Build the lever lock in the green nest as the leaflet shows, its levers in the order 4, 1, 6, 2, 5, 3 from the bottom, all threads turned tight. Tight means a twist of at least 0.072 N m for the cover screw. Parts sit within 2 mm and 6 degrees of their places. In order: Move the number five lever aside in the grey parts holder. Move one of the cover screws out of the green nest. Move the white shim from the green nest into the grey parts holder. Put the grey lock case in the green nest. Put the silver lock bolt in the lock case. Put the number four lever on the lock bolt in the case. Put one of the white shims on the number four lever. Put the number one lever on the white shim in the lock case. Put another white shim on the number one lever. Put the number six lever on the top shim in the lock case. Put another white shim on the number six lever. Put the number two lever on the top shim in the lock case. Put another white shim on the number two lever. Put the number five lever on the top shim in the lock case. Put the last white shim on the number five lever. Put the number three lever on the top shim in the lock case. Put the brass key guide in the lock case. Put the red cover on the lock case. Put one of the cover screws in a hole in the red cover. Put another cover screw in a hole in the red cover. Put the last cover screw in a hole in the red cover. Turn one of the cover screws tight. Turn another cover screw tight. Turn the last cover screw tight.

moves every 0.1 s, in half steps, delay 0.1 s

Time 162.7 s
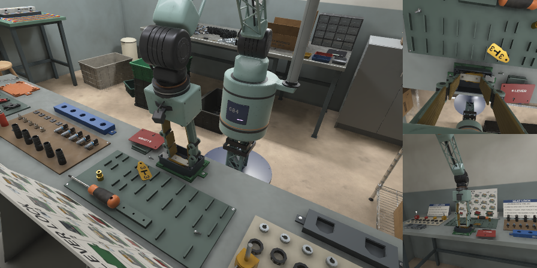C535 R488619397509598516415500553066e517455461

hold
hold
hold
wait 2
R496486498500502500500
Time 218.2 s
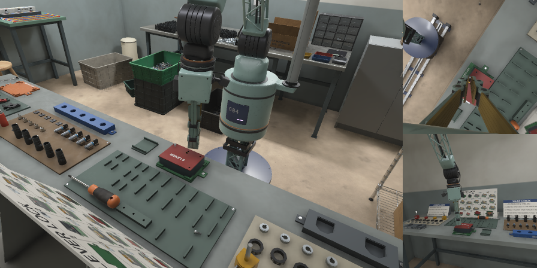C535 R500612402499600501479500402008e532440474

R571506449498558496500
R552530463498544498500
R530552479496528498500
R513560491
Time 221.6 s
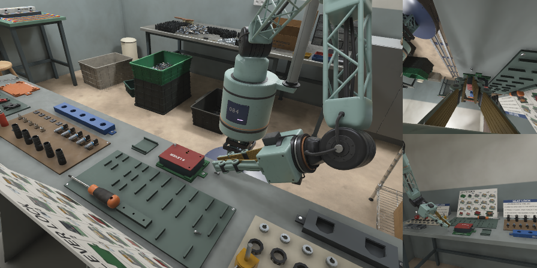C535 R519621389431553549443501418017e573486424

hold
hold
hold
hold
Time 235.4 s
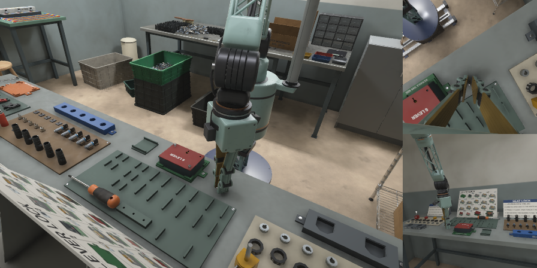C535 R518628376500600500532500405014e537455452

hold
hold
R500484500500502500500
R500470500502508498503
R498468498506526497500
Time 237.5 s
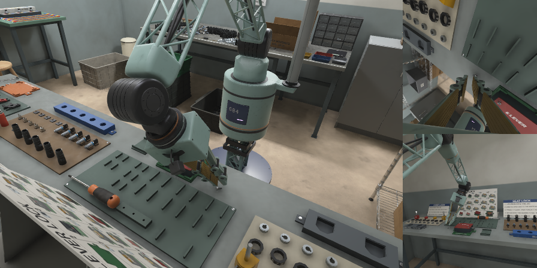C535 R514621374556578528419543540017e506487437

R496500498555556487500
R496500498557552487500
R496500498557548489500
R496502500549538491500
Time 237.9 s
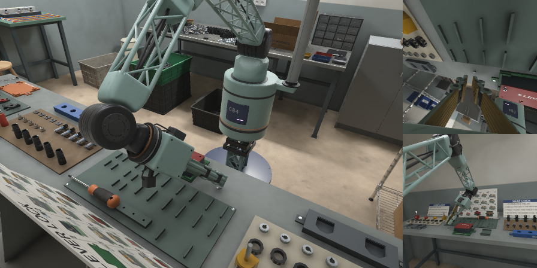C535 R513620373572562531447520582017e496502433

R496502500539528490500
R498508500525516492500
R500516502513508495500
hold
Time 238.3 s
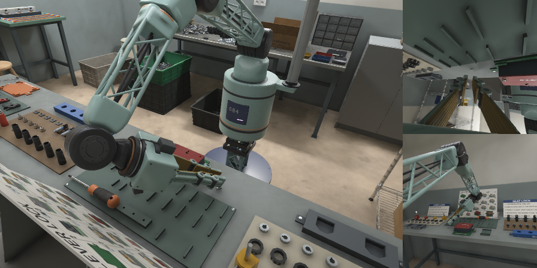C535 R512621373580551532463500593017e492511431

R500506500
hold
hold
hold
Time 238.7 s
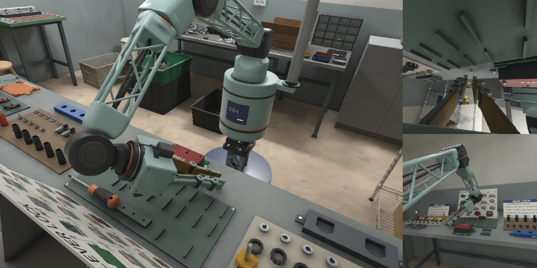C535 R512622373581550532464500593017e491512430

R500512500
R498524500
R498528500
R498522500
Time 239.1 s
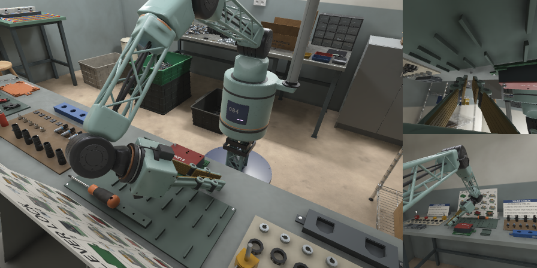C535 R512626373581550532463500593017e491514430

R500512500
R500504500500500500483
hold
hold
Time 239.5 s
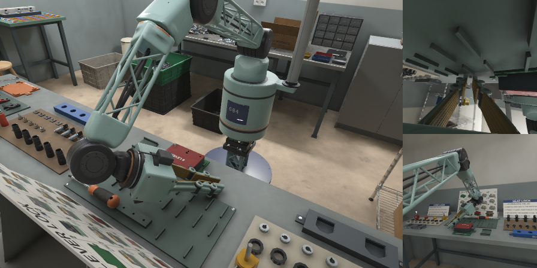C535 R512628373581550532463500593010e490516429

hold
hold
hold
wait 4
R500484500
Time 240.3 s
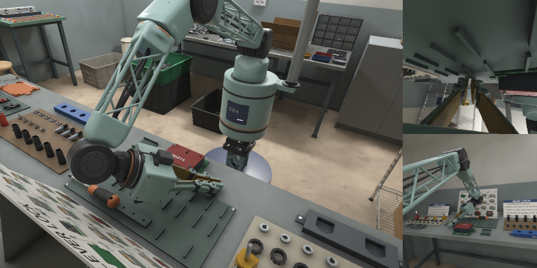C535 R512628373581550532463500593007e490515429

R500466502500500502500
R500454504497498506500
R499454506497498510500
R497460512496498522500
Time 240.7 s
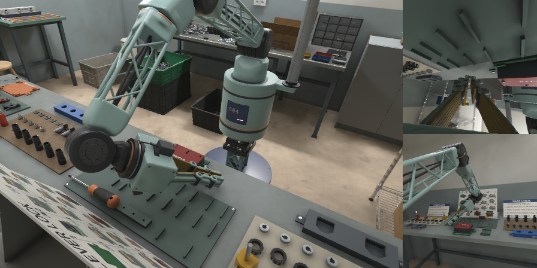C535 R512619374579553531463500593007e492507432

R494466518493496533500
R494478525490490545500
R491490529487486551500
R493494531485484555500
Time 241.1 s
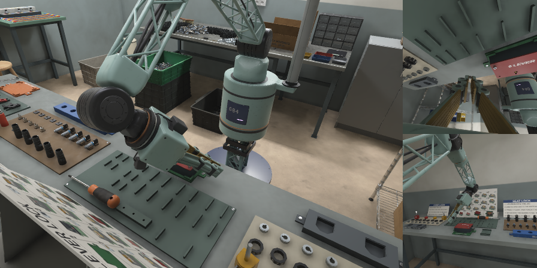C535 R511615378564571530461497592007e499490438

R491494533479480556500
R491494533477476556500
R491492535475472556500
R490492539473466554500
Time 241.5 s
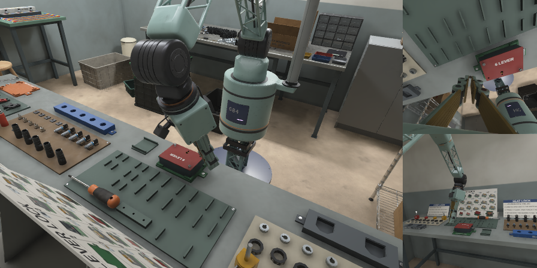C535 R508614387525595521448494585007e522459453

R490492541469462551500
R490492543466460545500
R490490545464458539500
R490490543463460531500
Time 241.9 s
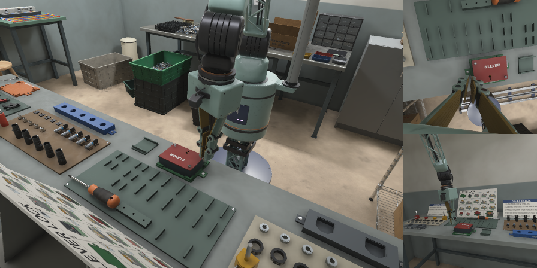C535 R506613396490599498427494568007e537440471

R494492542464462521500
R497496534473470511500
R498502524482482504500
R497512512492492501500
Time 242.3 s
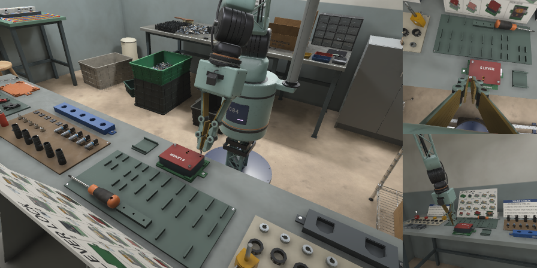C535 R505612403483595473414499552007e539431485

R499518506498496500500
hold
R500506500
hold
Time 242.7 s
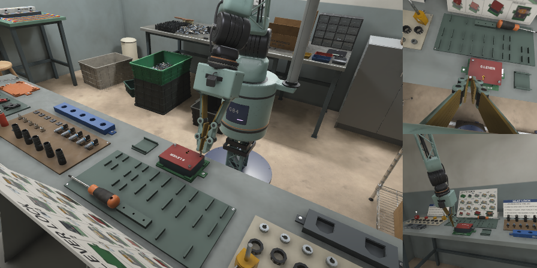C535 R505614404484595472414500550007e538432483

hold
hold
hold
hold
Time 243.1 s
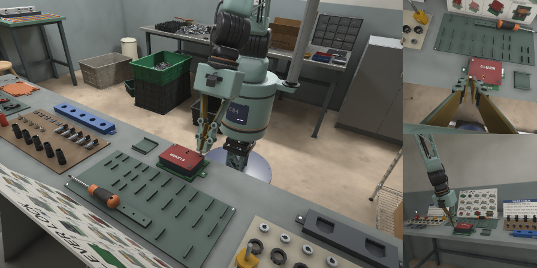C535 R505615404483595472414500550007e538432483

hold
R498502500498500496500
R496502500499500494500
R496504500
R500506500
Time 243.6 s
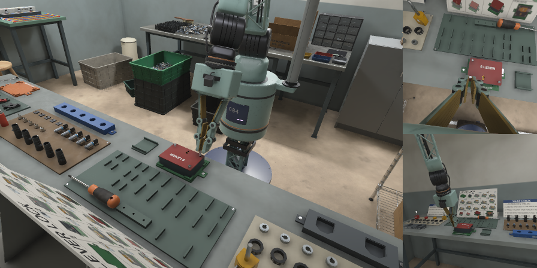C535 R504615404486595471414503550007e536433483

R500504500
R500504500
R500506500
R500506500
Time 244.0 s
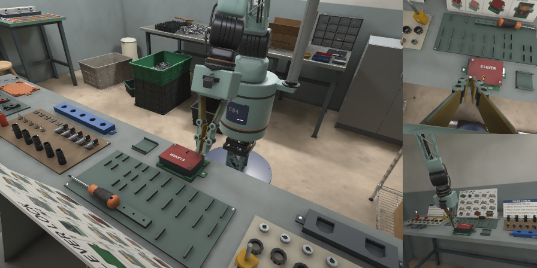C535 R504616403486595471414503550007e536433482

R500506500
R500506500
hold
R500504500
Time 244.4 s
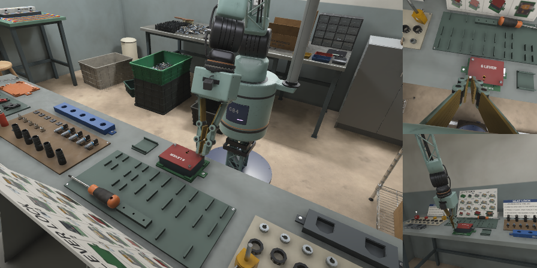C535 R504617403486595471414503550007e536434482

hold
hold
hold
hold
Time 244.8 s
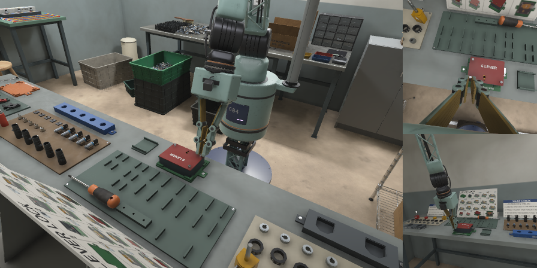C535 R504618403486595471414503550007e536434481

R500500500500500500510
R500500500500500500509
hold
hold
hold
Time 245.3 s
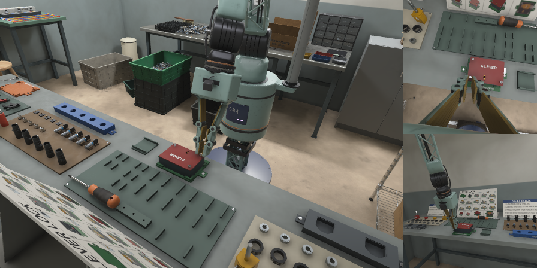C535 R504618403486595471414503550017e536434481

hold
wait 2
R498490500500498500500
R498480500502492502500
R500482500505476507500
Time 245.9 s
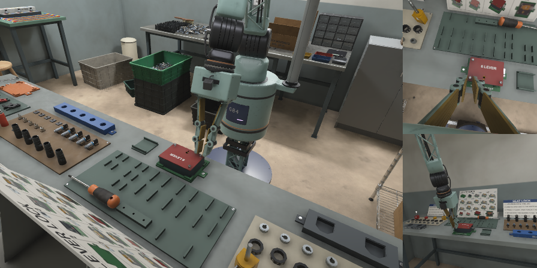C535 R504616404486595471412502548017e536433483

R500492496511458513500
R498498496515444515500
R498500496515438515500
R496500498517434516500
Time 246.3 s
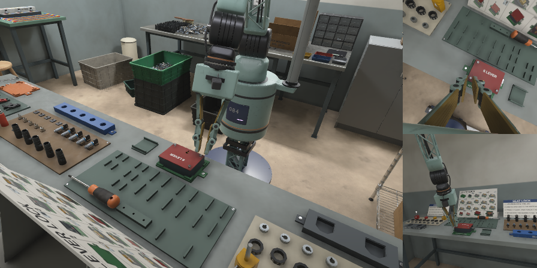C535 R504614403486596474402491517017e537433483

R498500498517434516500
R498498498515434513500
R498500498515434513500
R498500498515434511500
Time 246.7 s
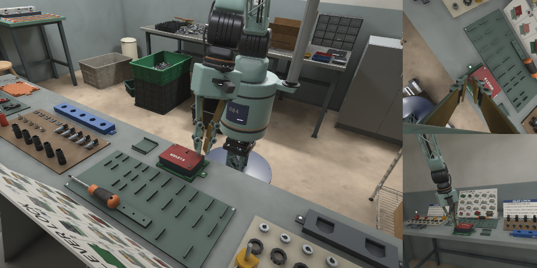C535 R503614402488597480410480461017e536434481

R498500496515434511500
R496500496515432509500
R498500496515432508500
R496498496513434507500
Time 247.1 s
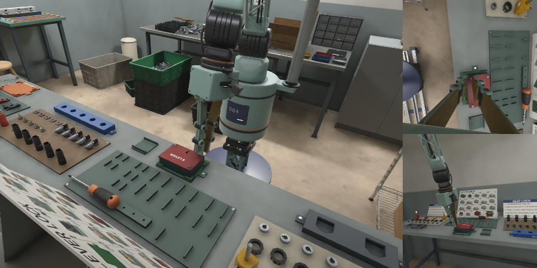C535 R503614402489598484437481424017e536435480

R498498498513434507500
R498500498514432505500
R498500496512432503500
R498500498512434501500
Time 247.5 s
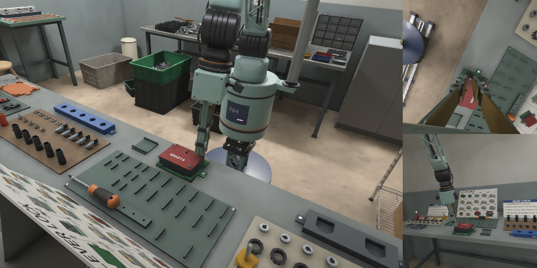C535 R503614401491599489483488402017e535436478

R498500498512432501500
R498500496510432501500
R498498496508432499500
R498498498508432499500
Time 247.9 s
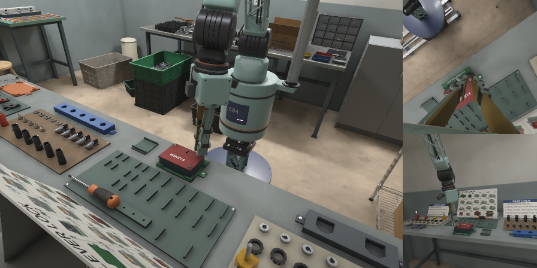C535 R502614400495600494533496406017e533438476

R498502498508434497500
R500500496506438497500
R498500498506446497500
R498502500504460498500
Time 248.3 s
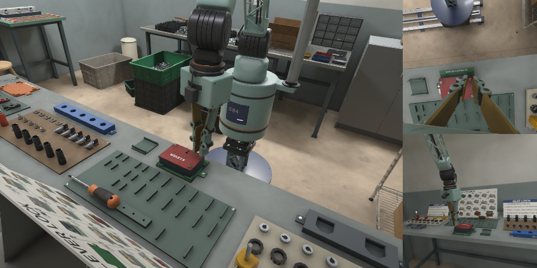C535 R502614400499600498573500432017e531440474

R498506498502476498500
R500510500500488498500
R500510500
R500506500500500500500
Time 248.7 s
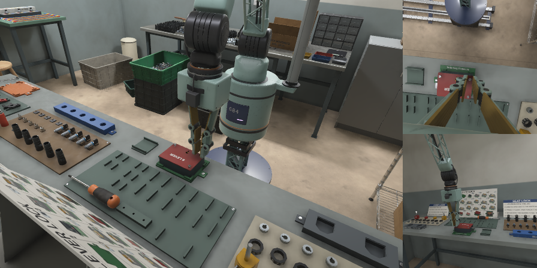C535 R502615400500600500584500445017e530442472

hold
hold
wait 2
R500504500500500500497
R502508500
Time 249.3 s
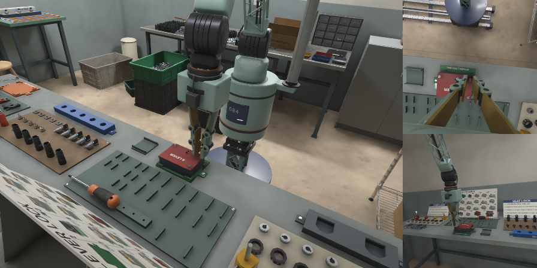C535 R502616400500600500584500445017e530442471

R502508500
R502506502
R500506502
R500504500500506500487
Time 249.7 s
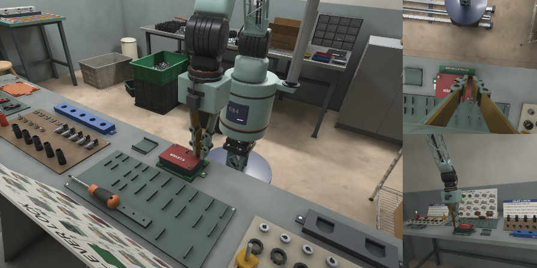C535 R502617400500600500584500445014e530442471

R500502500500534500500
R500500500500566500500
R500500500500582500500
R500500500500582500500
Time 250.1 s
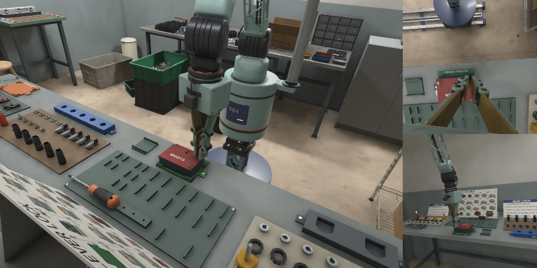C535 R502618400500600500561500421008e530443470

R500500500500582500500
R500500500500584500500
R500500500500584500500
R500500500500582500500
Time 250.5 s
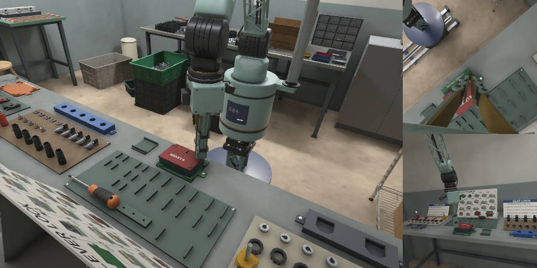C535 R502618400500600500503500400008e530443470

R500500500500582500500
R500500500500582500500
R500500500500582500500
R500500500500582500500
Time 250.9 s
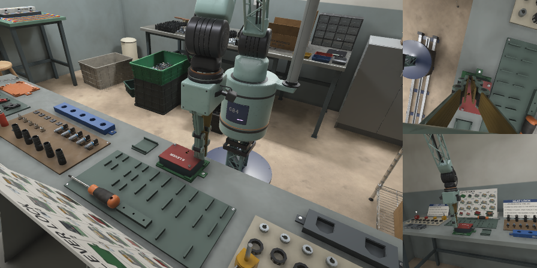C535 R502618400500600500444500417008e530443470

R500500500500582500500
R500500500500584500500
R500500500500584500500
R500498500500582500500
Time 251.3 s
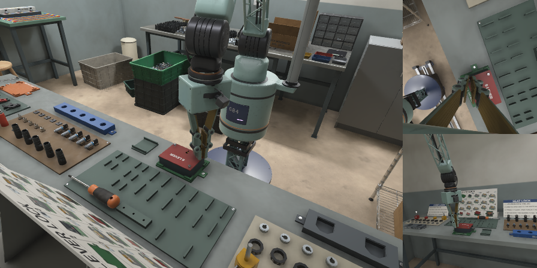C535 R502618400500600500409500458008e530443470

R500498500500582500500
R500498500500582500500
R500498500500582500500
R500498500500582500500
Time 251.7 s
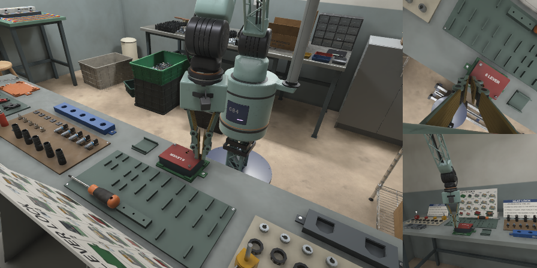C535 R502618400500600500402500519008e530443470

R500498500500582500500
R500498500500582500500
R500498500500584500500
R500498500500584500500
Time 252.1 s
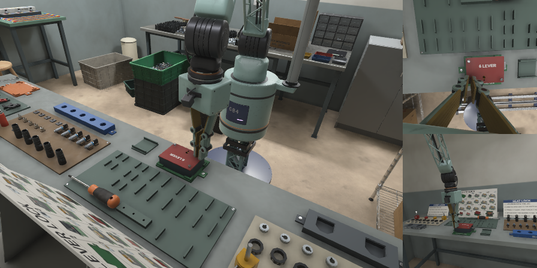C535 R502618400500600500437500578008e530443470

R500498500500582500500
R500498500500582500500
R500498500500582500500
R500498500500582500500
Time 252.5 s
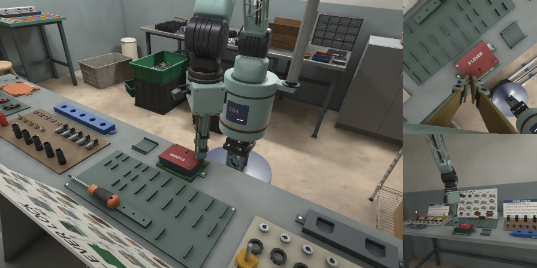C535 R502618400500600500495500600008e529443470

R500498500500582500500
R500498500500584500500
R500498500500582500500
R500498500500582500500
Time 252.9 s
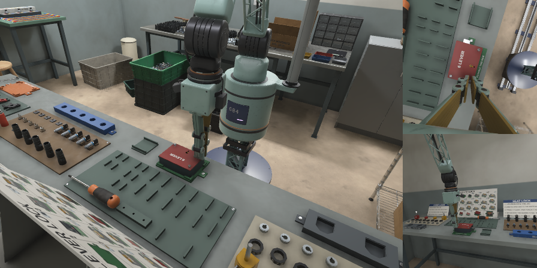C535 R502618400500600500554500584008e529443470

R500498500500584500500
R500498500500584500500
R500498500500582500500
R500498500500582500500
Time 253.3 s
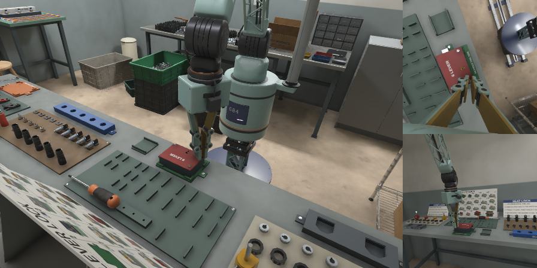C535 R502618400500600500590500543008e529443470

R500498500500582500500
R500498500500572500500
R500498500500542500500
R500498500500514500500
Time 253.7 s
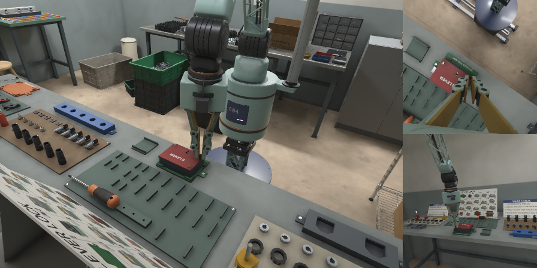C535 R502618400500600500598500482008e530443470

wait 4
R500496500
hold
hold
R500496500500466500510
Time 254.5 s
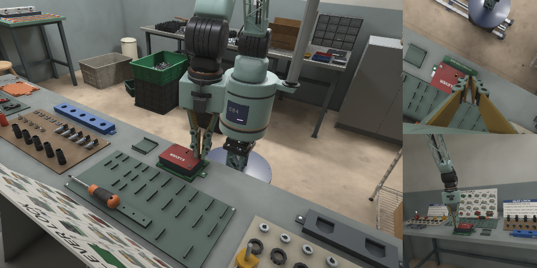C535 R502618400500600500598500480008e529443470

R500494500500432500506
R500494500500420500500
R500496500500420500500
R500496500500420500500
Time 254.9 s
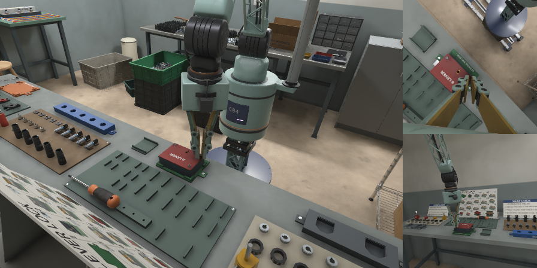C535 R502618400500600500596500527008e529443470

R500496500498420500500
R500494500498420500500
R502494500500420502500
R502498500500420502500
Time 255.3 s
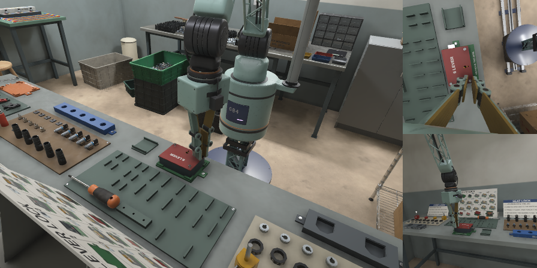C535 R502617400500600500564500577014e530442471

R500502500500420500500
R498500500500420500500
R500500500502420500500
R500500500502420500500
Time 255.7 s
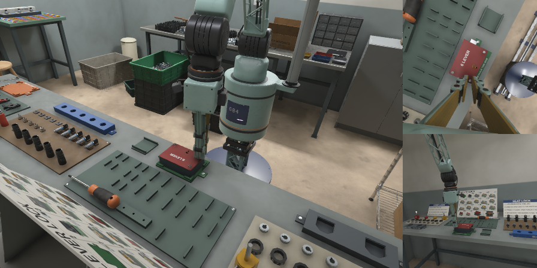C535 R502617400500600500509500600014e530442471

R500502500500420500500
R500500500500420500500
R500500500500420500500
R500500500500420500500
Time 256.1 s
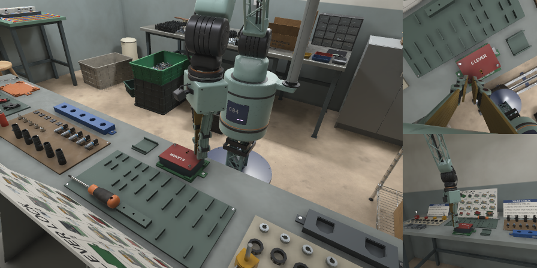C535 R502617400500600500457500590014e530442471

R500500500500420500500
R500500500500420500500
R500500500500420500500
R500500500500420500500
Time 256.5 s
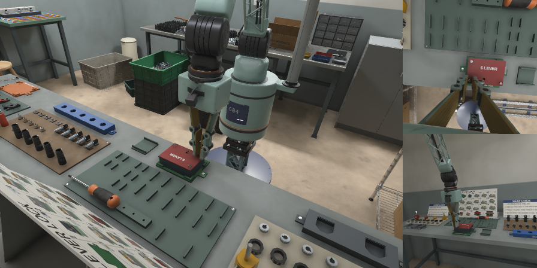C535 R502617400500600500410500543014e530442471

R500500500500420500500
R500500500500420500500
R500500500500420500500
R500500500500420500500
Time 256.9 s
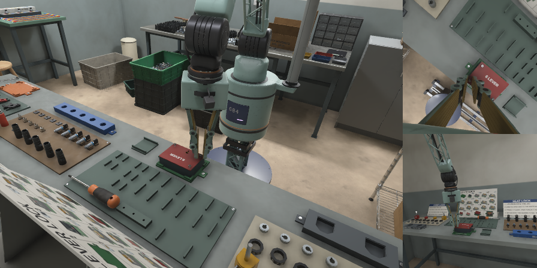C535 R502617400500600500400500492014e530442471

R500500500500420500500
R500500500500420500500
R500500500500420500500
R500500500500420500500
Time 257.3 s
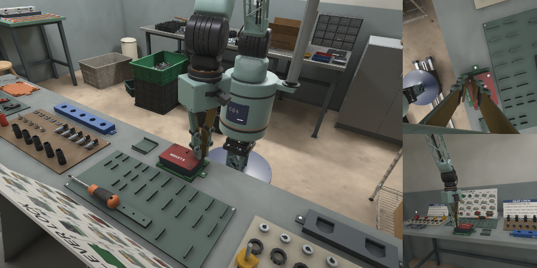C535 R502617400500600500423500436014e530442471

R500500500500420500500
R500500500500420500500
R500500500500420500500
R500500500500420500500
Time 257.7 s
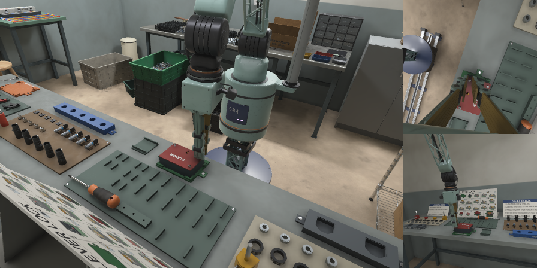C535 R502617400500600500480500402014e530442471

R500500500500420500500
R500500500500420500500
R500500500500420500500
R500502500500420500500
